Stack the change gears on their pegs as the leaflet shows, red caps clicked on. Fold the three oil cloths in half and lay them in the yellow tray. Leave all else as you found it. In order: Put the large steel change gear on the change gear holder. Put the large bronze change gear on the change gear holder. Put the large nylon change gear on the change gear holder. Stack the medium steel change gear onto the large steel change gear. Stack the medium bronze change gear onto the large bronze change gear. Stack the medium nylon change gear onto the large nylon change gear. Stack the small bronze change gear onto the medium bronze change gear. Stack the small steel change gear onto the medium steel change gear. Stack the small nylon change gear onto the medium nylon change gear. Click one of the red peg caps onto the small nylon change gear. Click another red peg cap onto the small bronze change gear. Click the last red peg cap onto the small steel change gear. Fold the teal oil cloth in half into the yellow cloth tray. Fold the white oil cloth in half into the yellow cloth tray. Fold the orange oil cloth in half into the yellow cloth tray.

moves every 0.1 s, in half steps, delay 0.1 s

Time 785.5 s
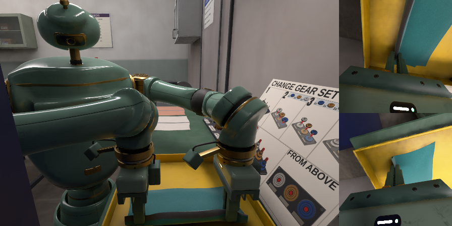C515 R482577326501600500497500600002e410529312 L526578326500600500497500600008e525533398

R499504486 L501502486
R499502486 L501500488
L499500492
R500500498
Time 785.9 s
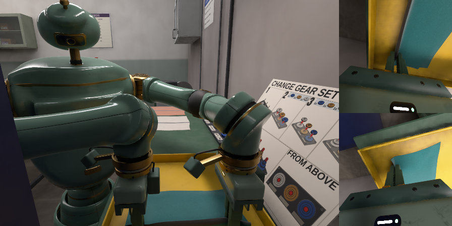C515 R482578323501600500497500600002e410529312 L526579323500600500497500600008e523533396

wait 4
R500498502
hold
hold
hold
R500498500500500502512 L500498498500500500510
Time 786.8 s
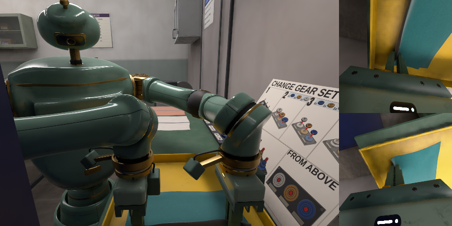C515 R482578323501600500497500600002e410529312 L526579323500600500497500600008e523533395

R500498498500500502524 L500496496500500500518
R499496494 L499496494
R499496492498500498504 L499496492500500500504
R499494490 L499496490
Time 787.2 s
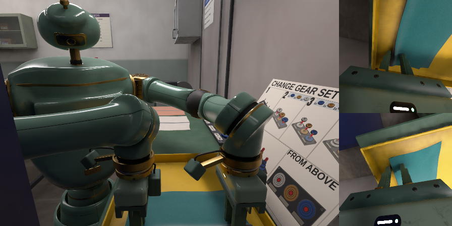C515 R483578322500600500496500600030e410528312 L526579322500600500496500600030e521532394

R499494490500500500504 L499494490500500498504
R499488490 L501488492
R499480494500500500508 L499480494498500500508
R500466498 L500464498
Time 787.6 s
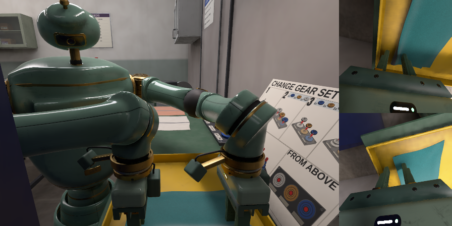C515 R483576320500600500496500600042e410526312 L526576320500600500496500600042e519531392

R499452506500500500508 L499450506500500500508
R498442524 L498442524
R498436542 L498436542
R499430554 L499430554
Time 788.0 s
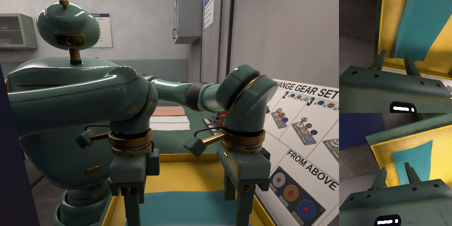C515 R482564324500600500496500600050e411519313 L526565324500600500497500600050e523525396

R499430556 L497430556
R497454538e511480509 L497454538
hold
hold
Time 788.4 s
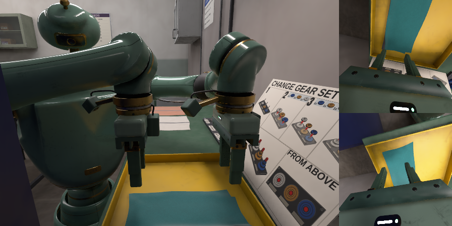C515 R482555332500600500496500600050e413514314 L526555332500600500497500600050e529520402

R500500498 L498498500
hold
hold
hold
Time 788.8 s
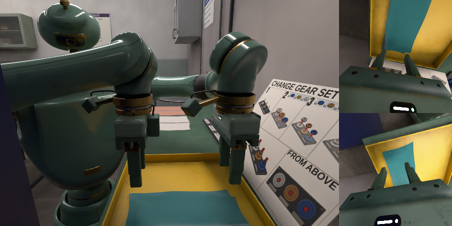C515 R482555332500600500496500600050e413514314 L526555332500600500497500600050e529520402

L500500500
R500500500 L500500500
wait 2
L500498502
hold
